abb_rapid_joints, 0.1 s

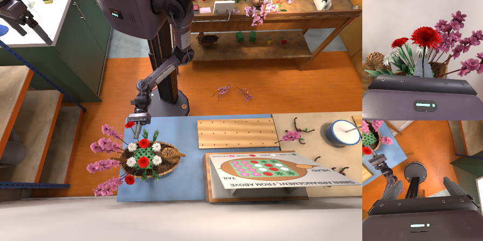R joints -17 146 48 112 -79 54 151, 402 -193 536, 0 0 -100, 0 -100 0, 110. L joints -11 3 -31 88 51 13 -7, 532 181 176, 95 32 4, 32 -91 -27, 2. Torso joints 921. Base. Camera 659 493 960, -34 -16 -92, -39 92 -2
T_ROB_R: MoveAbsJ [-17.4,146.3,48.2,112.0,-78.8,53.7,151.2], vmax, fine, tool0;
T_ROB_R: g_MoveTo 110.0;
T_ROB_L: MoveAbsJ [-11.0,3.3,-30.5,87.9,50.5,13.1,-7.3], vmax, fine, tool0;
T_ROB_L: g_MoveTo 2.4;
Set_torso [920.6];
Set_base [0.0,0.0,0.0];

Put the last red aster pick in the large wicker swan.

T_ROB_R: MoveAbsJ [-17.3,146.1,48.3,112.2,-78.9,53.7,151.3], vmax, fine, tool0;
T_ROB_L: MoveAbsJ [-9.6,3.3,-29.7,86.2,49.7,13.0,-6.4], vmax, fine, tool0;
T_ROB_L: g_MoveTo 0.4;
Set_base [0.0,0.1,0.0];
